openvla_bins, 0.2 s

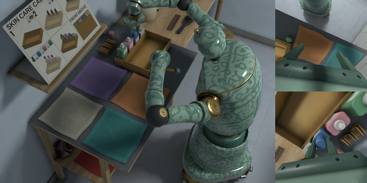R -20 -359 1989, -1 61 79, -89 35 -29, 33. L 100 -21 1647, -1 61 79, -31 75 -58, 110. Base. Camera 1481, 1 -61 -79

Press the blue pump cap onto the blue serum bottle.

128 128 128 128 128 128 53 128 128 128 128 128 128 255 128 128 128
